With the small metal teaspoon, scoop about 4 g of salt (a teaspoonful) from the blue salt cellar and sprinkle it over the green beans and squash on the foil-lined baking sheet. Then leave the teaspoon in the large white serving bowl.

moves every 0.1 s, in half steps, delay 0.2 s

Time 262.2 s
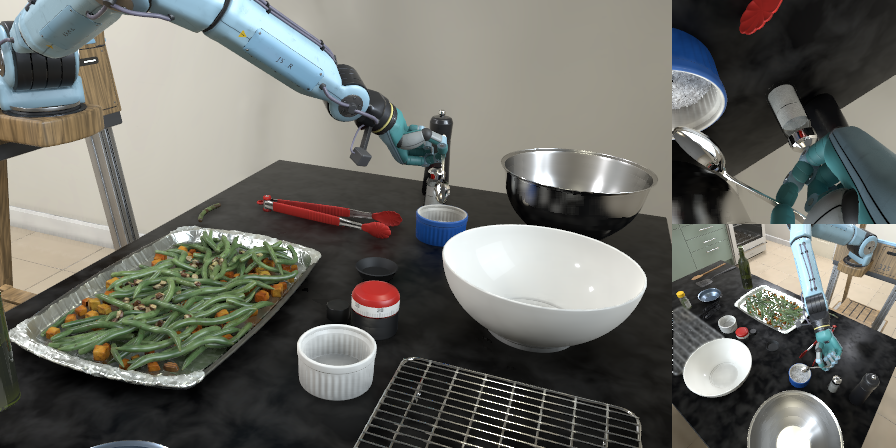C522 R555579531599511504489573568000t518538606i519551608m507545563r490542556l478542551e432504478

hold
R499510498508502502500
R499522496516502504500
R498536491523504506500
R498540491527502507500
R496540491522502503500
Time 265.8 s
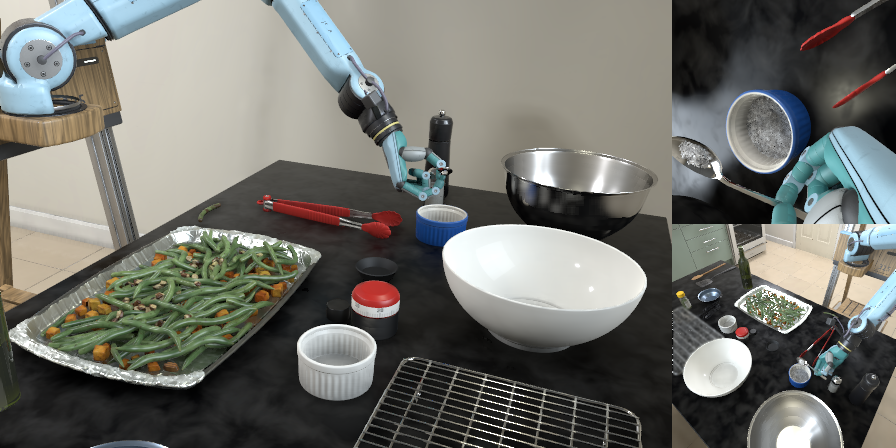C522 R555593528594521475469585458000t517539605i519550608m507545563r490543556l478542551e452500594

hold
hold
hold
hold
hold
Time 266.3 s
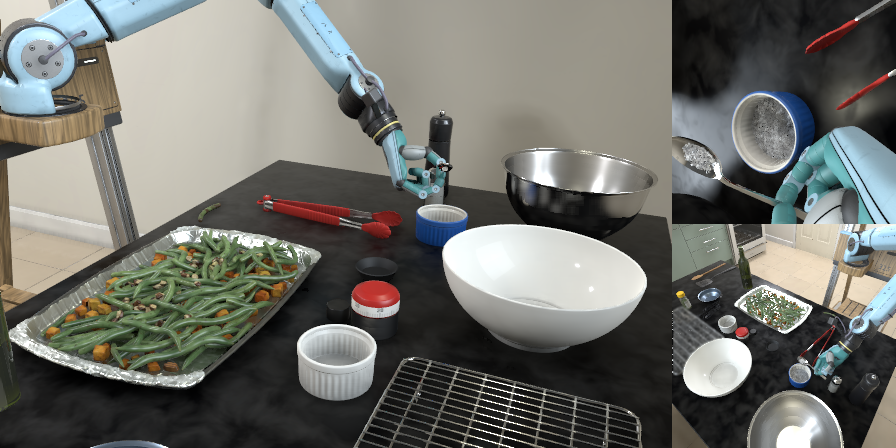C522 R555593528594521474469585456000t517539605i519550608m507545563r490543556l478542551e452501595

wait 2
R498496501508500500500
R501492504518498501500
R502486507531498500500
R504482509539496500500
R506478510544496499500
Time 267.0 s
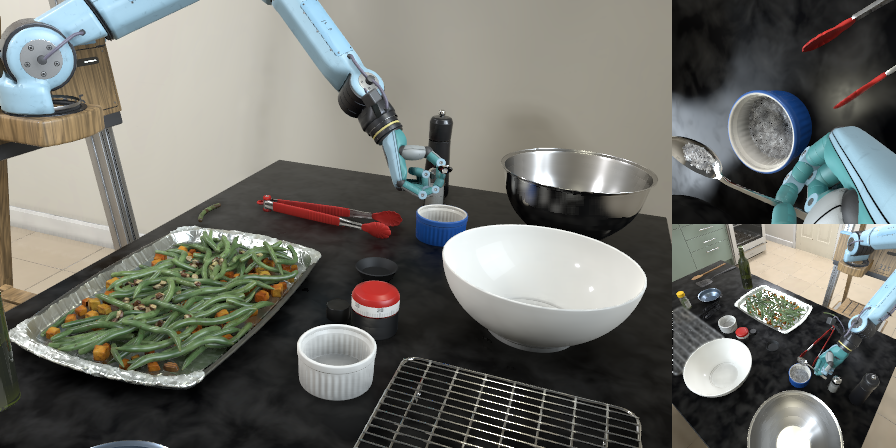C522 R555593529594523476469588463000t517539605i519550608m507545563r490543556l478542551e452496589

R506476508546494499500
R507474506548494500500
R505472503547492502500
R505476503547492502500
R503482503548494500500e481492297
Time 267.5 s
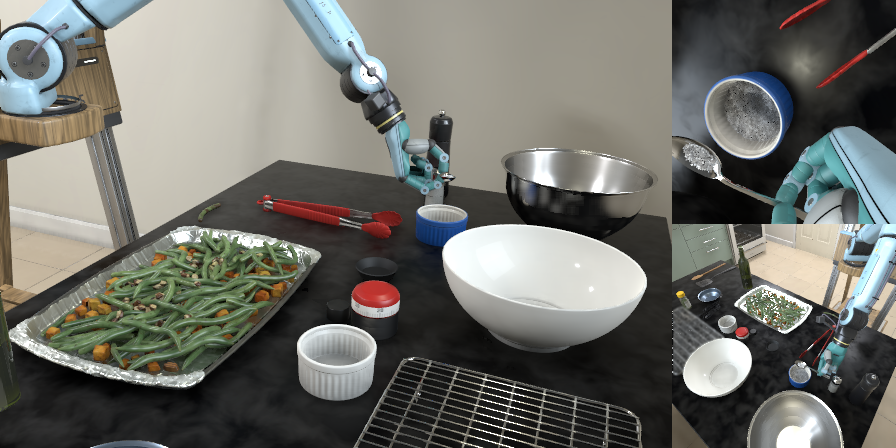C522 R557590530595528487470595491000t517539605i519550608m507545563r490543556l478542551e451481556

R501494504548494500500e480514301
R499502504548494498500
R498508501548494498500e477558306
R498512500548496498500e472580307
R497512497548496498500e469600313
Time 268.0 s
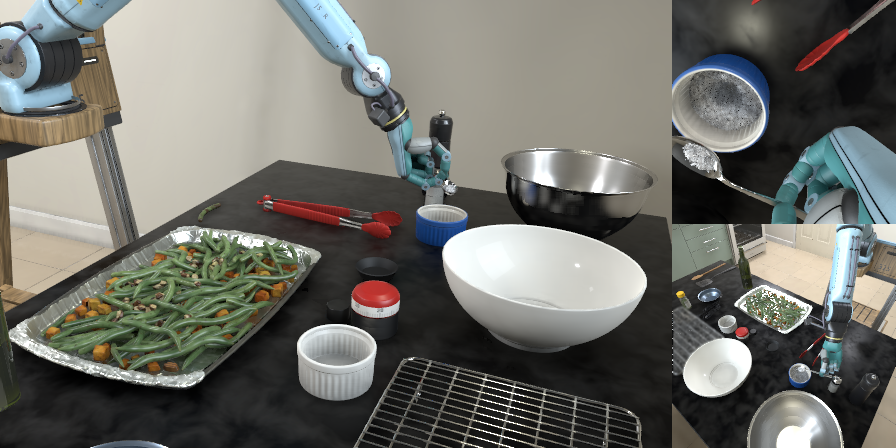C522 R557590532595530500470593521000t517539605i519550608m507545563r490543556l478542551e447484519

R497512495548496498500e465620320
R497510495548496498500e462636334
R498510493548498500500e457646351
R500512494542498498500e464644382
R500516492532500498500e469626412
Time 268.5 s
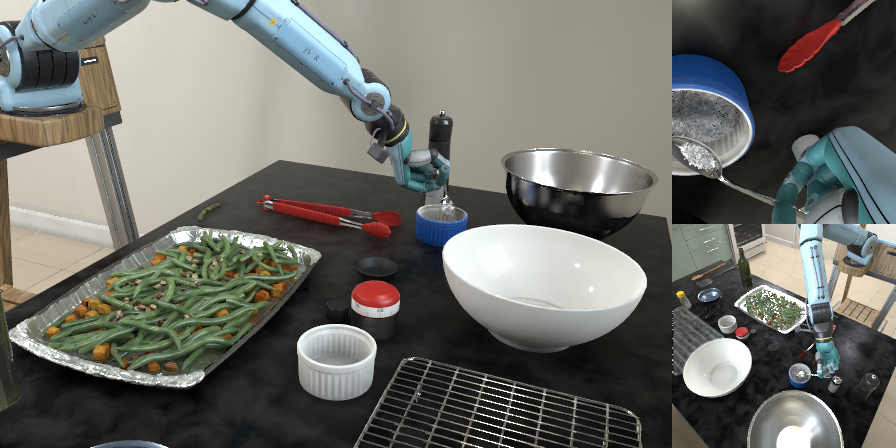C522 R557593532595528511471582549000t517539605i519550608m507545563r490543556l478542551e440506486

R500522492515500498500e487578455
R501526490498502500500
R501526486485504500500
R502524482477508500500
R502518484469506500500
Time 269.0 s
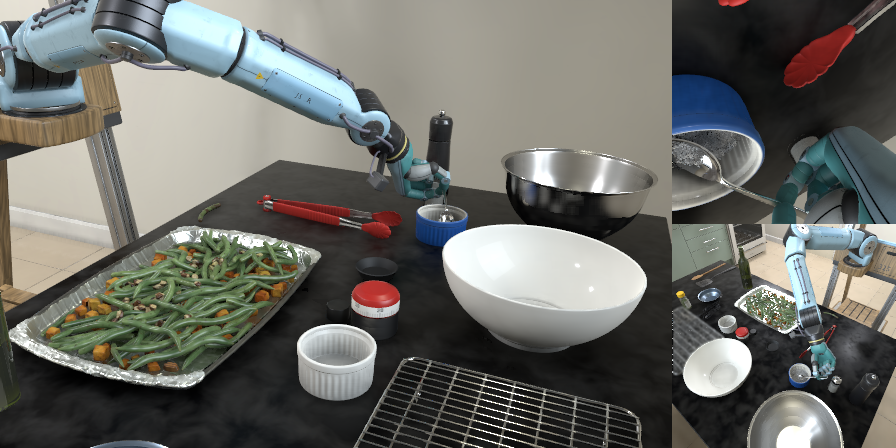C522 R557598530596526513472577557000t517539605i519550608m507545563r490543556l478542551e437519477

R500514492461504500500
R498510500456502501500
R497508505454500501500
R499504506452500502500
R499498506452500500500
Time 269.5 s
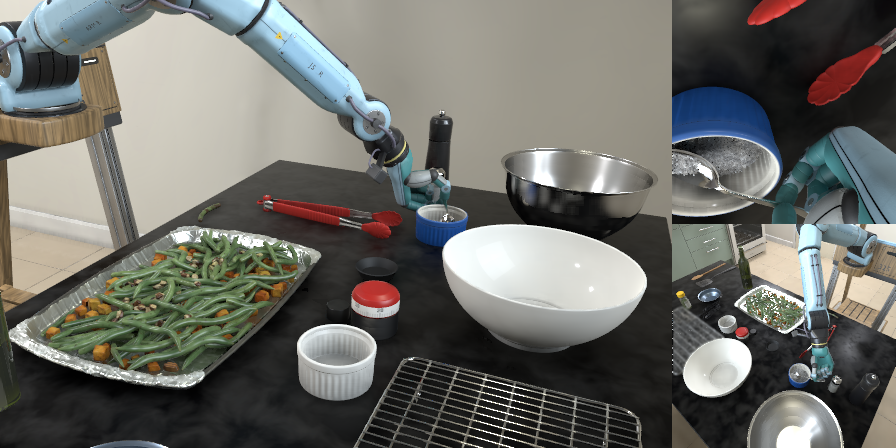C522 R557602528596529504472589536000t517539605i519550608m507545563r490543556l478542551e446500498

R500490506452500500500
R499484506452500500500
R499478504452500500500t505516491i504485488
R499476504452502500500
R501474502452502500500
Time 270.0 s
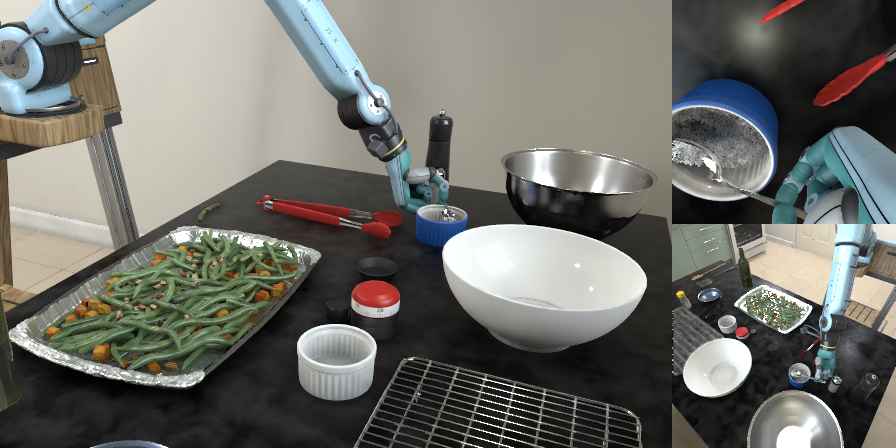C522 R557602529595530495470595506000t517539605i519550608m507545563r490543556l478542551e454488536

R501470502452502500500
R500468498452500500500
R499468498452500500500
R497472495459500500500
R499476496467502500500
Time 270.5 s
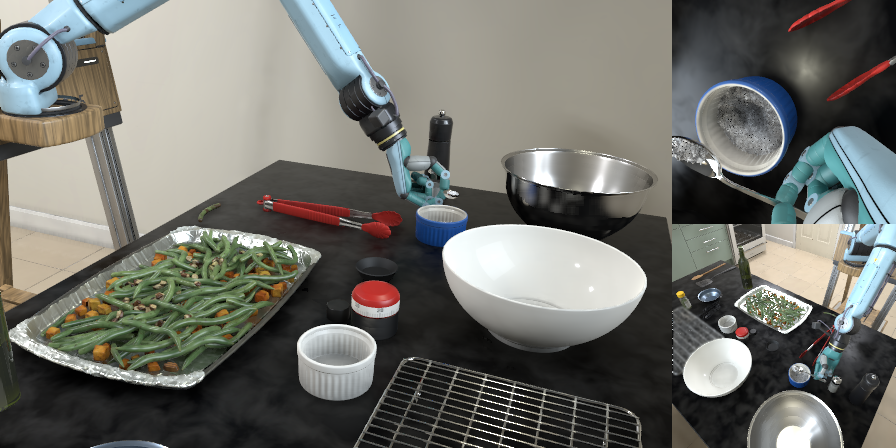C522 R557597528595528486469592475000t517539605i519550608m507545563r490543556l478542551e455490569

R499484496478502498500
hold
hold
hold
R498496501
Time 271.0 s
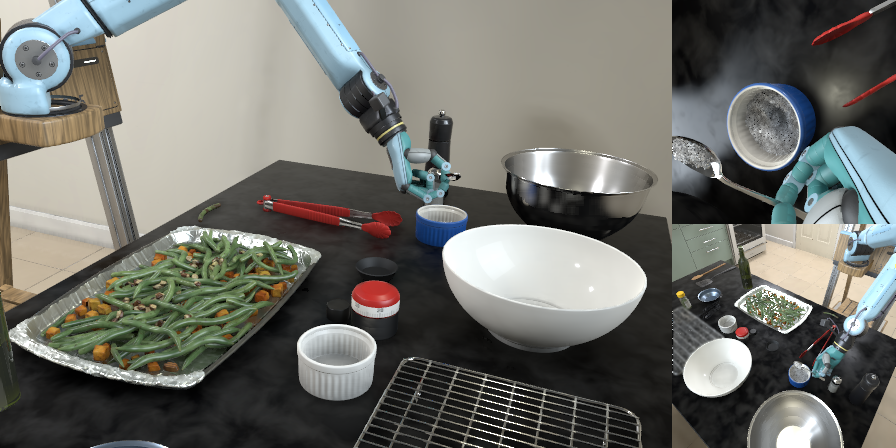C522 R557594527595525482469587462000t517539605i519550608m507545563r490543556l478542551e454494582

hold
hold
hold
R498496501
hold
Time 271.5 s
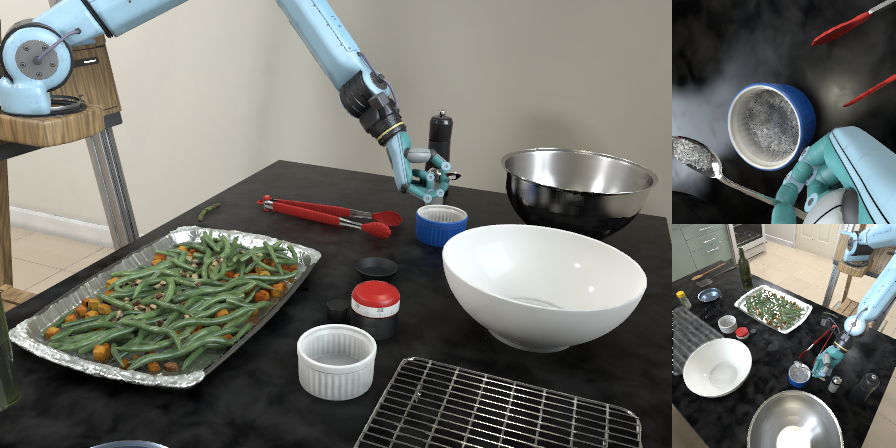C522 R557594527595525481469587461000t517539605i519550608m507545563r490543556l478542551e454494583

hold
R497492503510502501500
R497486505521502499500
R494478507533504500500
R494474509540506498500
R494470509544506497500
R496468509546506497500
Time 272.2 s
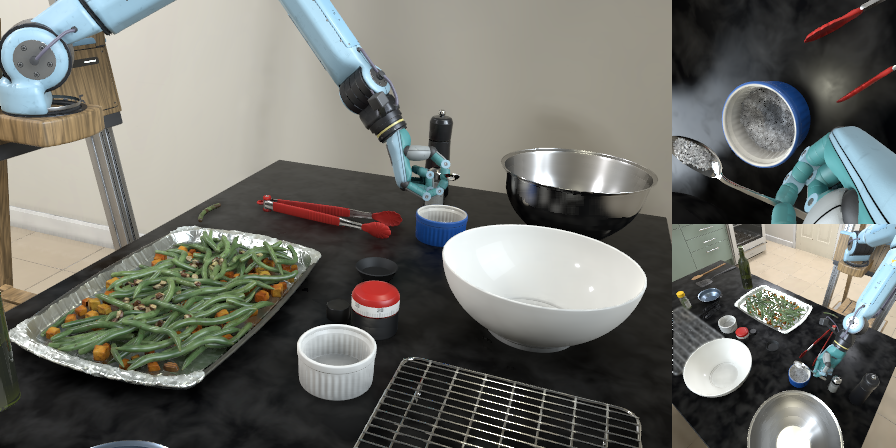C522 R557593528595527483469591473000t517539605i519550608m507545563r490543556l478542551e453486569

R494470507548506498500
R495476505549504496500
R497488505549502496500
R497500505549500496500
R499508506549498496500
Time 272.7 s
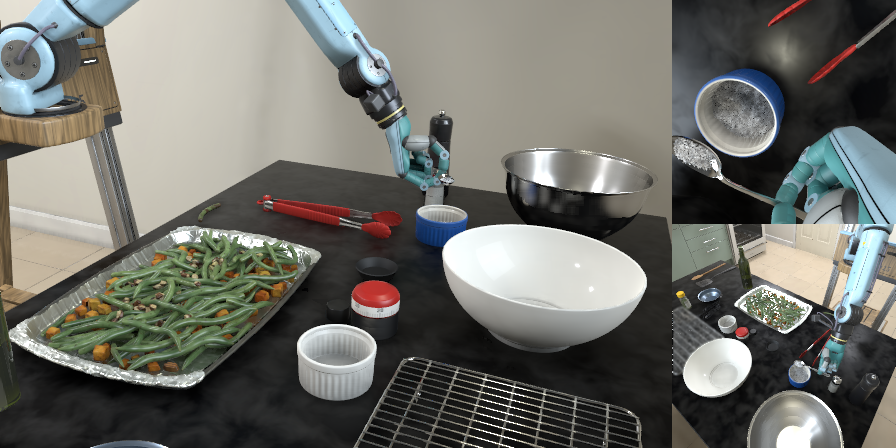C522 R556588530595530487471596504000t517539605i519550608m507545563r490543556l478542551e448479540

R497514503549496496500
R498516501550496496500
R497516497550496496500
R497516497550496496500
R495516495549494496500
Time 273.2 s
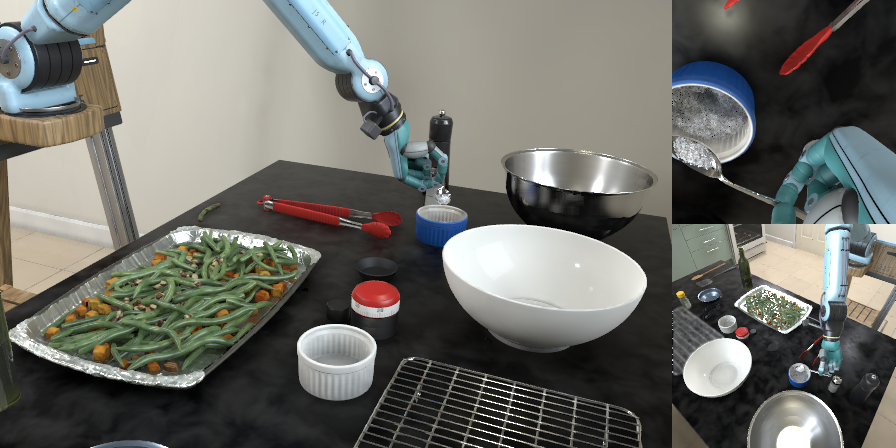C522 R556592531595530498473590535000t517539605i519550608m507545563r490543556l478542551e444489505

R493518494540492496500
R494520492530492497500
R496522491511498497500
R501526486496504499500
R504522483485510500500
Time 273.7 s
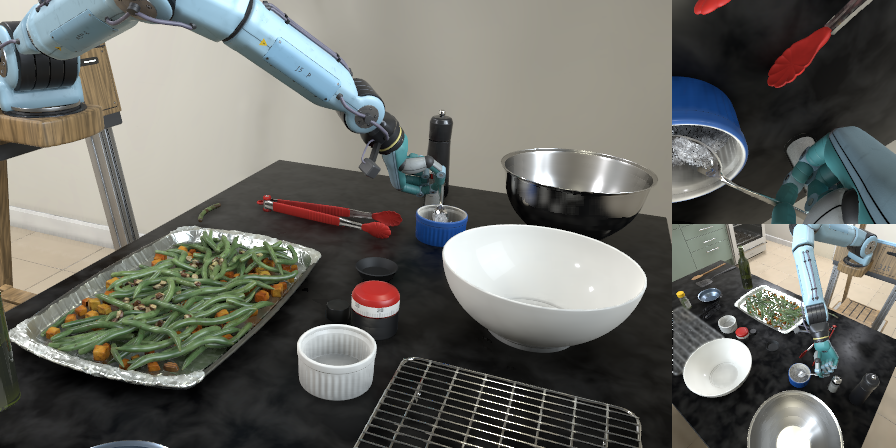C522 R555596531596527509473577557000t517539605i519550608m507545563r490543556l478542551e437512480

R507522479479512501500
R506516483468512502500
R504512493460508502500
R502506500456504503500
R499502504453500505500
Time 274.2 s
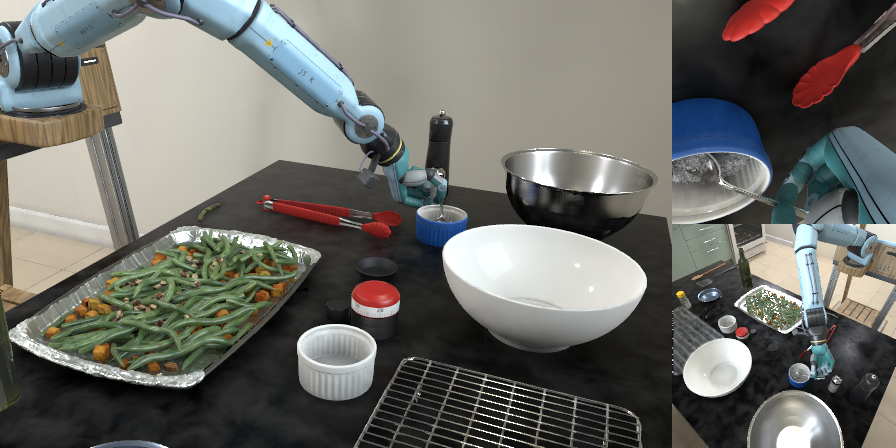C522 R556601527596528500475584549000t517539605i519550608m507545563r490543556l478542551e445499496

R499498504451498504500
R497494505451498504500
R498488508452500502500
R499482506450500502500
R499478506450500502500
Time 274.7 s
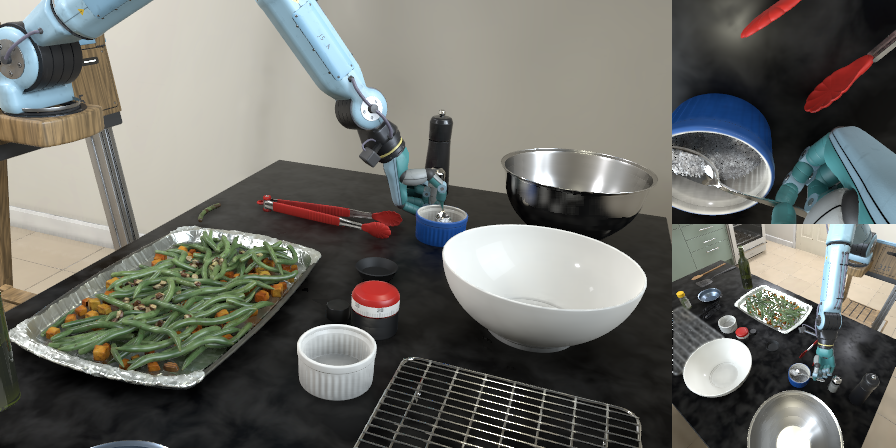C522 R556603527595530492472594520000t517539605i519550608m507545563r490543556l478542551e453487532

R499474504450500504500
R500472502450502504500
R500470498450502504500
R499470496452502502500
R498470493452502502500
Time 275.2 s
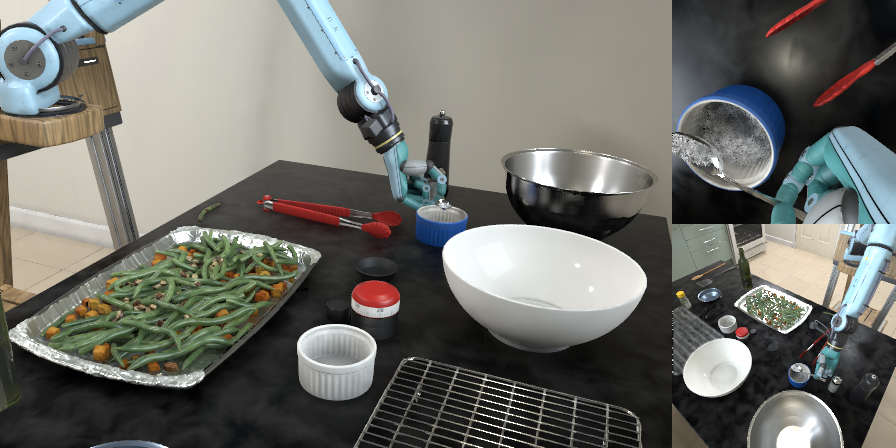C522 R556599527594528482469594487000t518539605i519550608m507545563r490543556l478542551e455489567

R498472493458502502500
R498476493465502501500
Rt505515492
hold
hold
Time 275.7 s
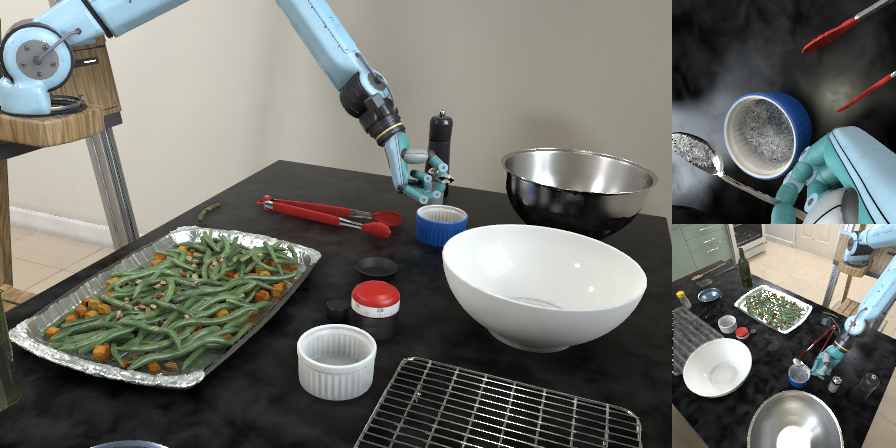C522 R556594526594524474467586461000t518539605i519550608m507545563r490543556l478542551e453497587

hold
R498498501498500500500
hold
hold
hold
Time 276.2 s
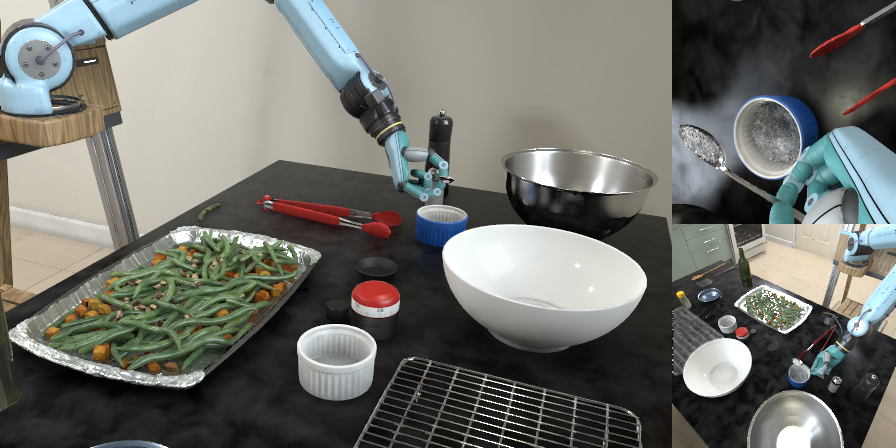C522 R556593526593523473467585459000t519539606i519550607m507545563r490543556l478542551e453498589

hold
R486490488502510500500
R472484479504522499500
R453476459507536496500
R435472446508550494500
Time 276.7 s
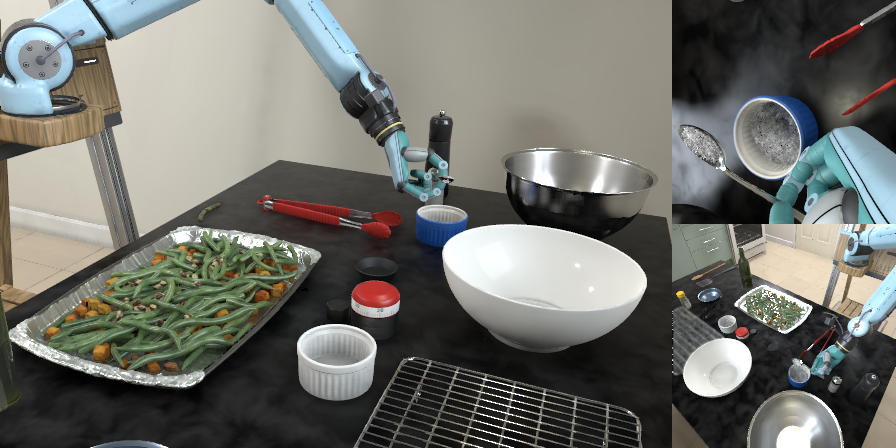C522 R555593525593523471466585460000t519539606i519550607m507545563r490543556l478542551e453497589

R422474433508558492500
R416480425509564490500
R413488418507564487500
R410494413507566489500
R411498412510566492500e509494471
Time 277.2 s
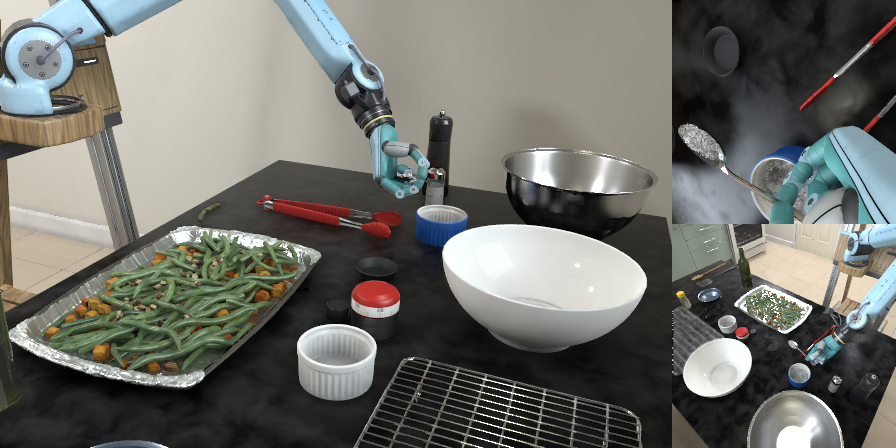C522 R541589512578521441459589478000t519539606i519550607m507545563r490543556l478542551e451493588

R411500410514566495500
R411502410517564498500
R411506412521562499500
R413508418529554501500
R419510430536544503500
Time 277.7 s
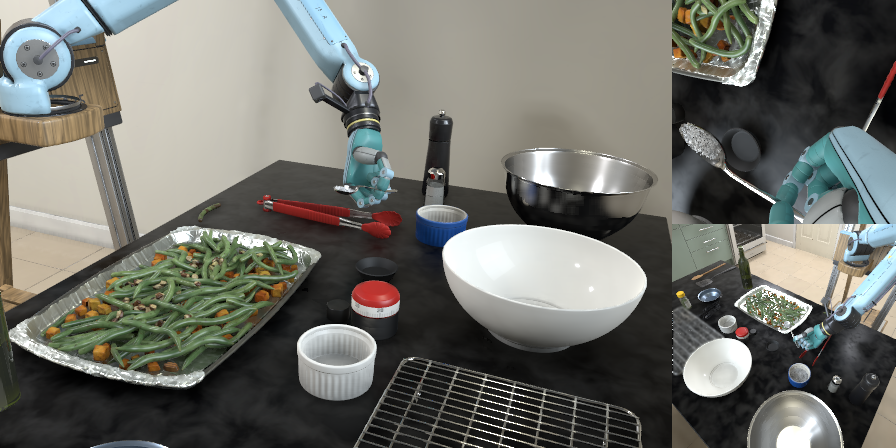C522 R522589493546525415459591504000t519539606i519550607m507545563r490543556l478542551e453490578

R423514445548530506500
R428514459556518506500
R432514466563508505500e455434328
R435512471565504506500e449448333
R435510479556502508500t502515492
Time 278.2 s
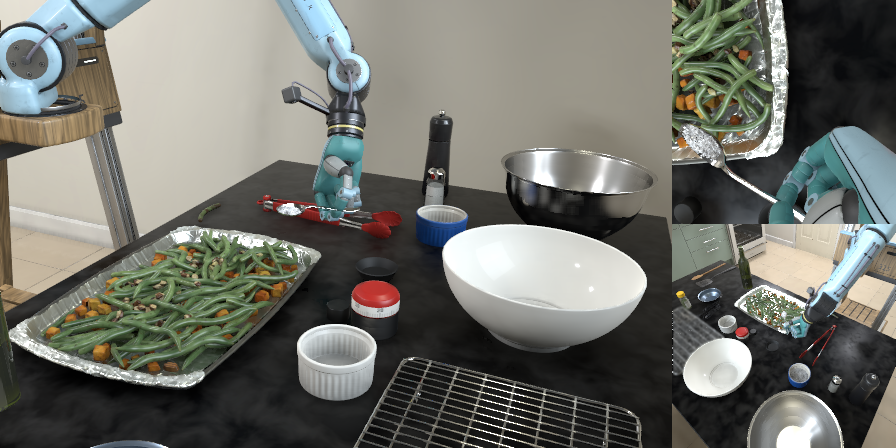C522 R505593481523551417462583540000t519539606i519550607m507545563r490543556l478542551e449478549

R425506485545500511500
R394502488531500510500
R367500487520500509500
R375500497515500508500
R400500506510500509500
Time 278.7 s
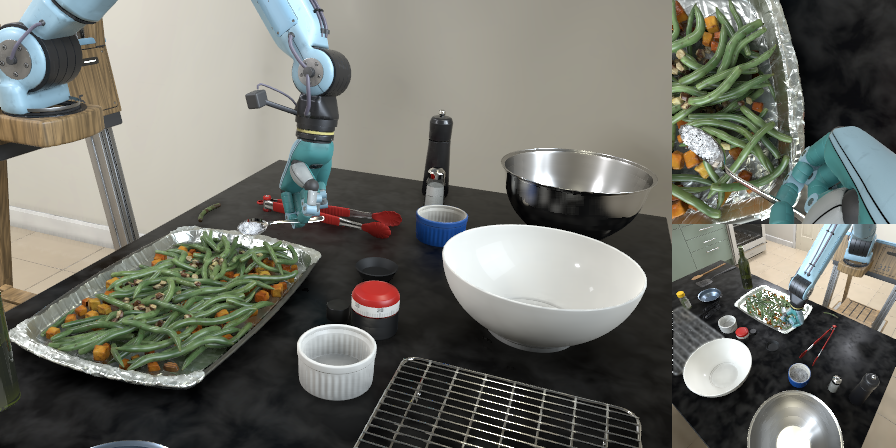C522 R488597478518576437458564565000t519539606i519550607m507545563r490543556l478542551e438470529

R419500486510500509500
R436500459510500511500e485498463
R497500446510502511500e512524460
R565500448510502509500e542552463
R588500444508500508500
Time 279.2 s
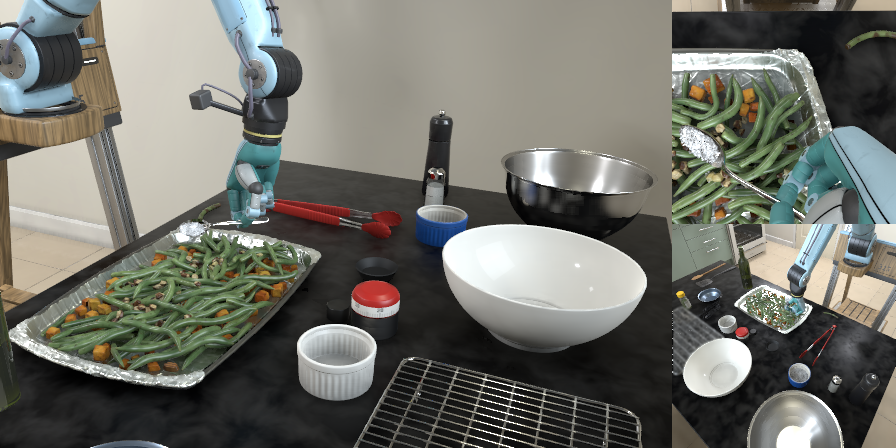C522 R469597475514581444455556570000t519539606i519550607m507545563r490543556l478542551e432467522

R578498435507500506500
R570500435508500508500
R560502443510502509500
R499502456510500509500
R426498467508500508500
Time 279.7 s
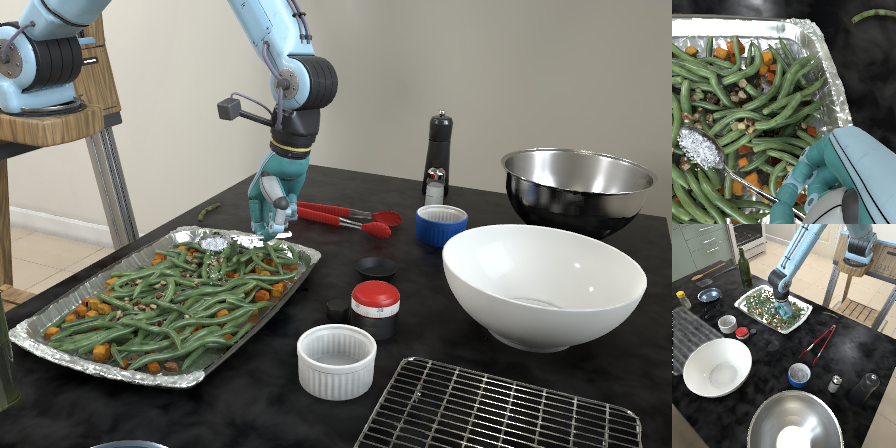C522 R484598462508586449452548573000t519539606i519550607m507545563r490543556l478542551e441480513

R398496489507500506500
R402498506505500505500e466464497
R390500503507502506500e462464497
R379498488507502506500
R433498471508502508500
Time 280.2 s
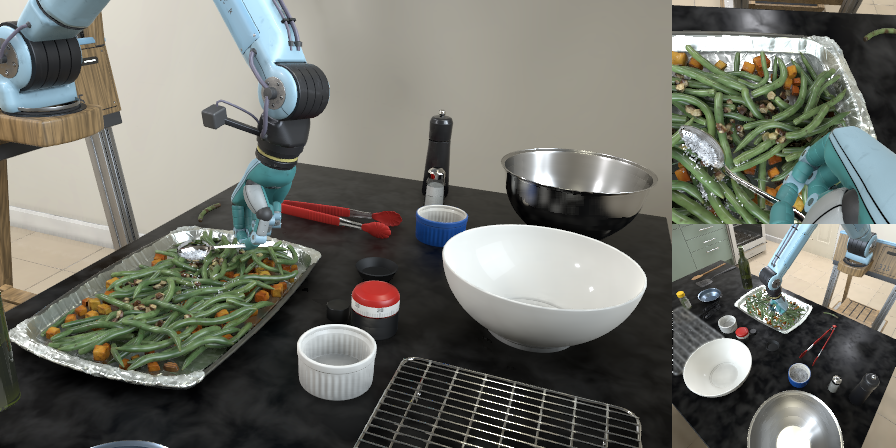C522 R472598459504589454450542576000t519539606i519550607m507545563r490543556l478542551e436476509

R510502459510502511500
R560502443510502511500
R569500433508502508500
R588500436507500506500
R606502446509500506500
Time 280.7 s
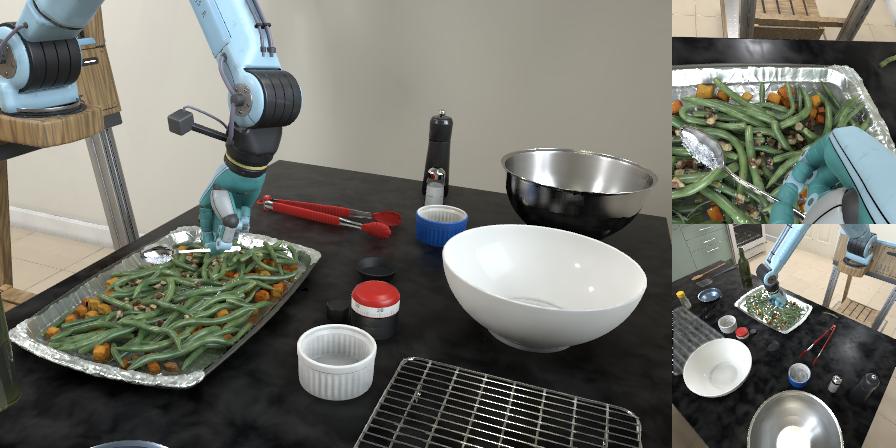C522 R466599451498591460449534579000t519539606i519550607m507545563r490543556l478542551e436482502

R571500448519502513500
R513496448532506519500e520610431
R468496463540506522500
R446500486542508521500
R410500496540506520500
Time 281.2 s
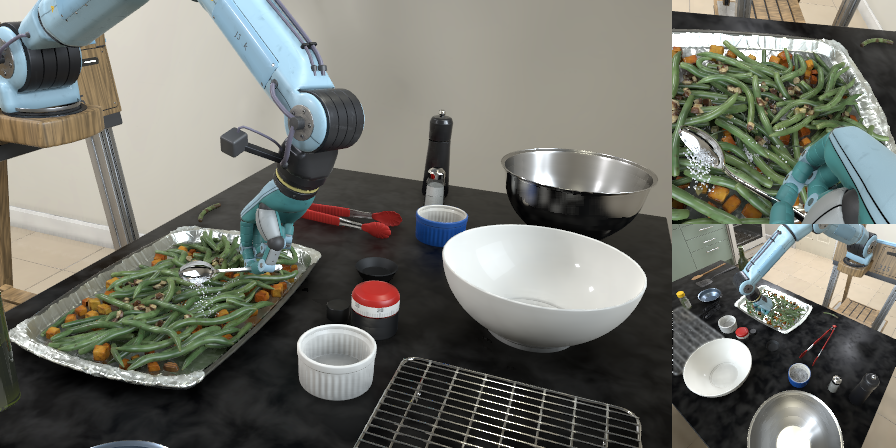C522 R478599440489596472448518584000t519539606i519550607m507545563r490543556l478542551e442502490

R378496494540508520500e440510427
R383496497540508520500e433514421
R408496506540508520500e448532429
R431496503538506520500e469550443
R442490494534506519500e473554450
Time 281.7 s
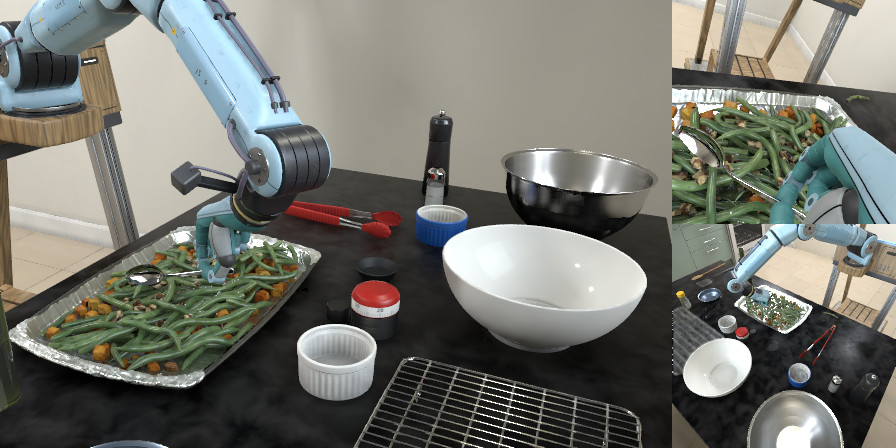C522 R459599440476597501452487587000t519539606i519550607m507545563r490543556l478542551e433508477

R457490489523504514500e476540463
R475492494e486524476
R490496499505502503500e494512490
hold
hold
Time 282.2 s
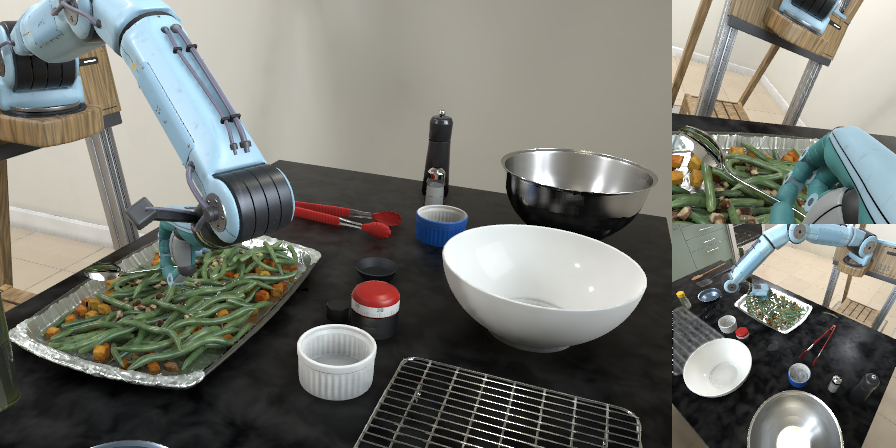C522 R450598440467592520457466584000t519539606i519550607m507545563r490543556l478542551e428515470

hold
R515482500496516499500t501515492i504484488
R533466498492532498500
R555448495488554497500
R571436495486568497500
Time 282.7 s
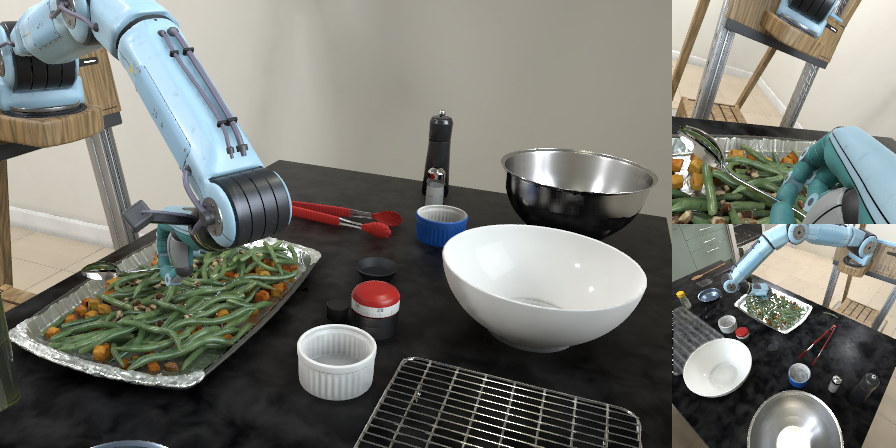C522 R451597439467592521461467586000t518539606i519550607m507545563r490543556l478542551e428515470

R580430495484576496500
R586428495484580496500
R590432496484582496500
R594436497485584494500
R598444498483584494500
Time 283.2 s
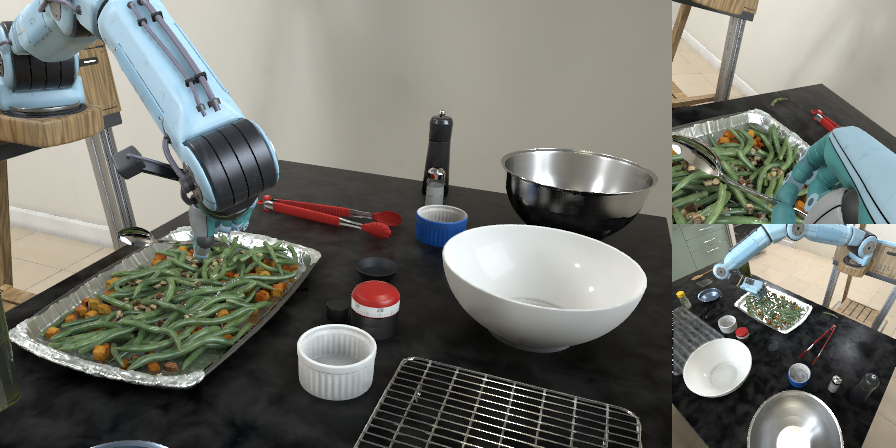C522 R466586438480595524505477597000t518539606i519550607m507545563r490543556l478542551e424510469

R602454497483584494500
R606464498483584494500e496432534
R610472499483584494500
R610480499483584496500
R611488501483584496500
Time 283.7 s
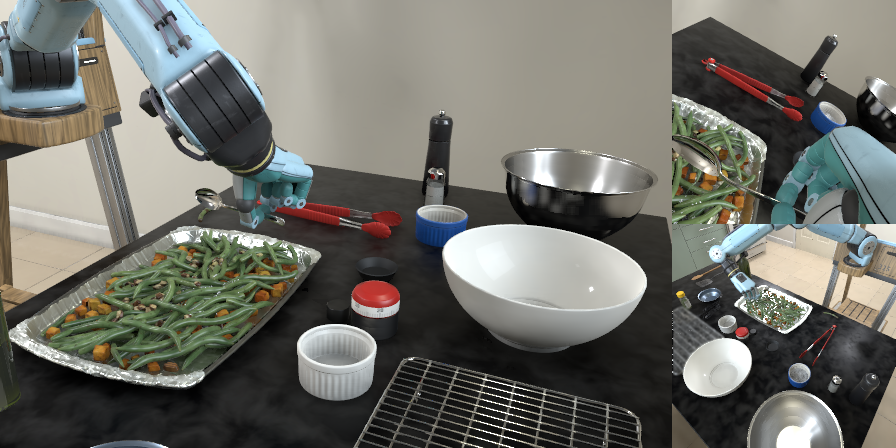C522 R487577437495598520557486581000t518539606i519550607m507545563r490543556l478542551e422498473

R611494501483584496500
R611496501481584493500
R611496501481584495500
R611496501481584495500
R613498502481584495500
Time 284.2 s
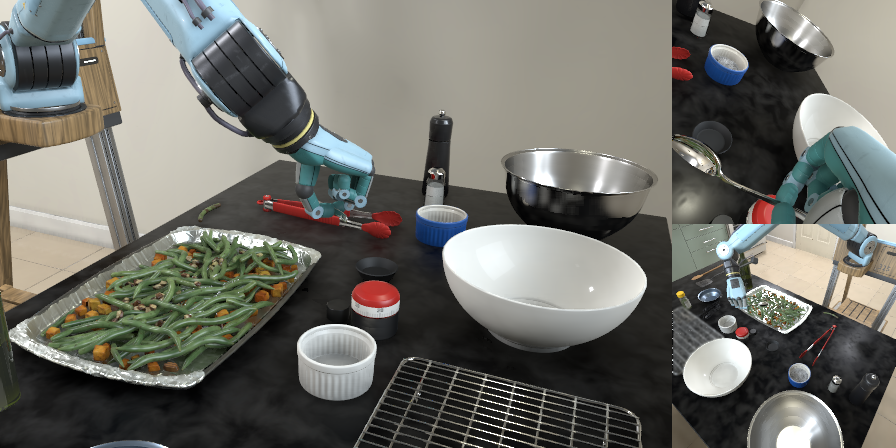C522 R510575436506599508592491539000t518539606i519550607m507545563r490543556l478542551e426488484

R613498502481584495500e571492594
R613498502481584495500e590510609
R613498502481584495500
R614498500481580495500
R618500499481574495500
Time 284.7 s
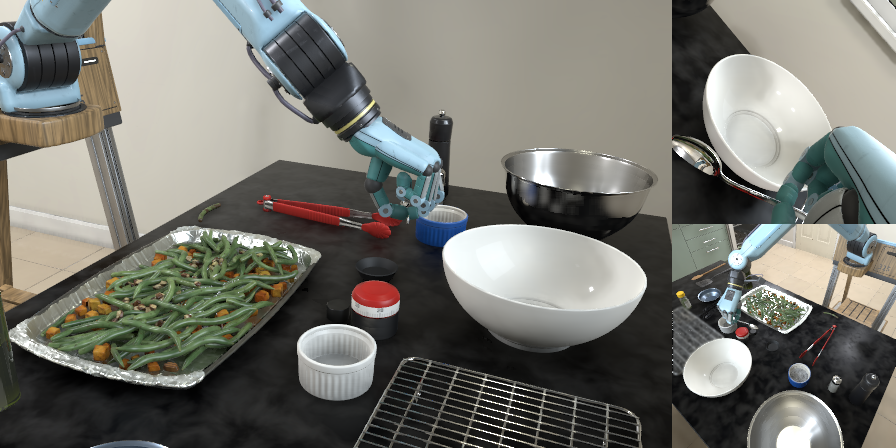C522 R532576434507599493598491483000t518539606i519550607m507545563r490543556l478542551e441487502

R626518499483552496500
R628544499
R603578499492512498500
R571602497
R542606498
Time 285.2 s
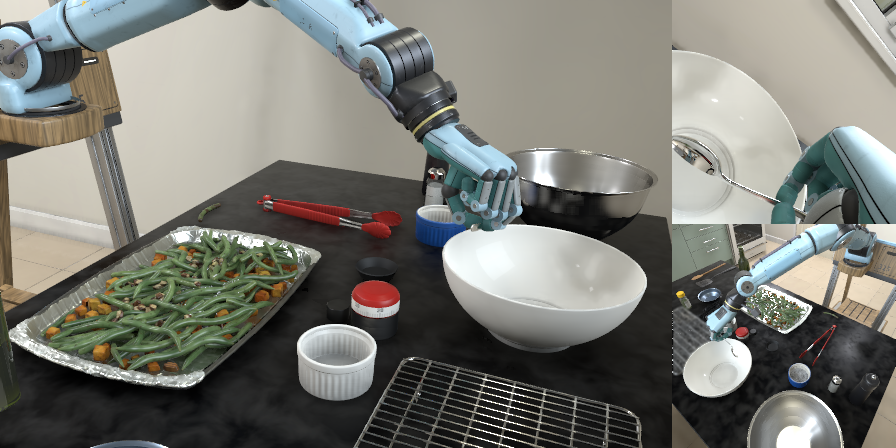C522 R556580431504598481584486447000t518539606i519550607m507545563r490543556l478542551e461515516

R522598495
R511580497
R503564497
R500546498
R500532500
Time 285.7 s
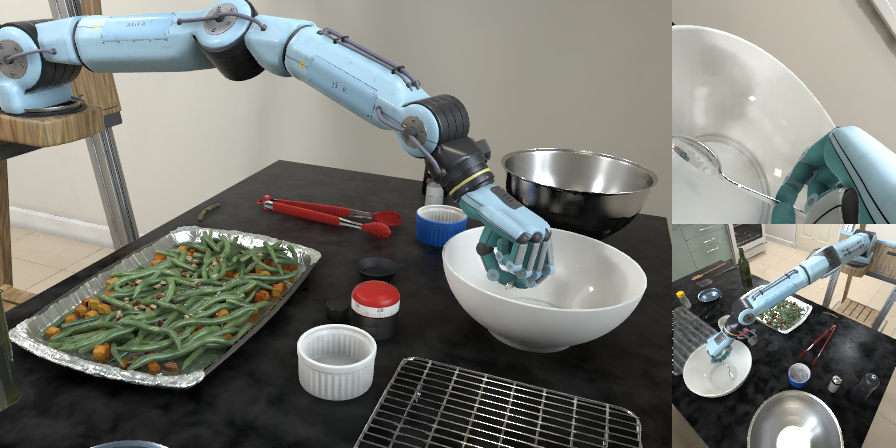C522 R564599431504598480583486447000t518539606i519550607m507545563r490543556l478542551e463534511

hold
hold
R498502501t503516491
hold
hold
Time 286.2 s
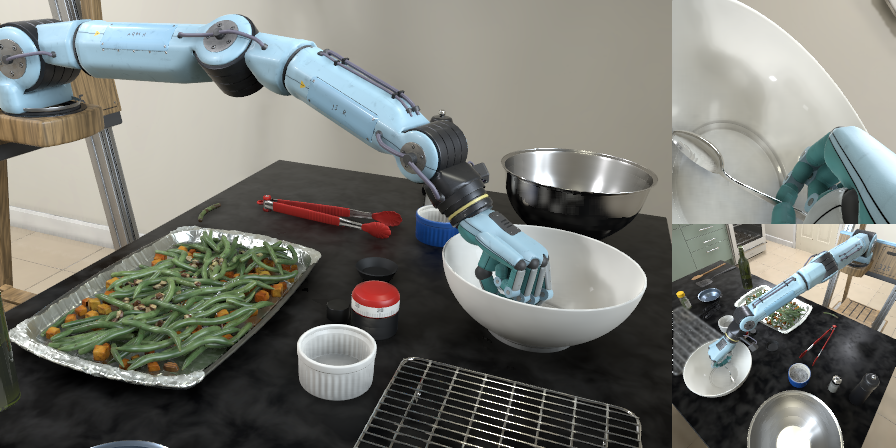C522 R564605430504598480583485447000t517539606i519550608m507545563r490543556l478542551e463537510

hold
hold
hold
R499498504
hold
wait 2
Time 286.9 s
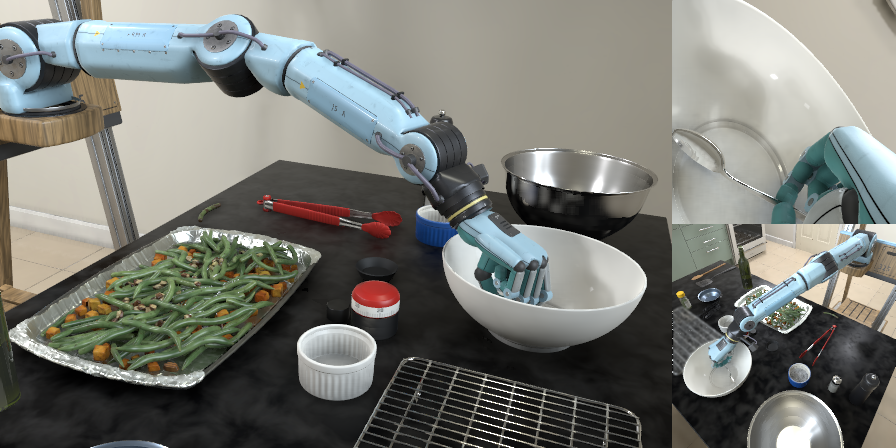C522 R564605430504598480583485447000t517539606i519550608m507545563r490543556l478542551e463537510

Rt503513493i503487490
Rt501505498i501495497
R500496502t500499500i500500501
hold
Rt500499500i500500499
Rt500500499i500501499
